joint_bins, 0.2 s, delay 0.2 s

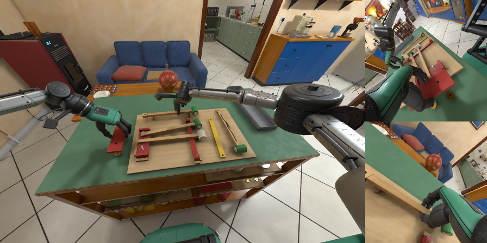R joints 92 25 -99 77 49 -57 67, 656 -67 53, 5 0 -100, 100 1 5, 13, tips 15 32 124, 24 59 126, 6 60 125, -10 41 57, -22 41 51. L joints 101 60 -105 94 127 -60 -70, 490 196 91, 0 -2 -100, 0 100 -2, 45, tips 14 -17 124, 23 -77 125, 6 -78 125, -10 -43 56, -22 -42 51. Torso joints 232. Base. Head -8 37. Camera 146 -12 485, 70 -11 -71, -14 -99 2

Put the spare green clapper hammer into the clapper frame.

128 128 128 129 128 127 128 1 128 128 128 128 128 128 128 128 128 128 128 128 128 128 128 128 128 128 128 128 128 128 82 129 128 129 128 128 128 128 128 128 128 128 128 128 128 128 128 128 128 128 128 128
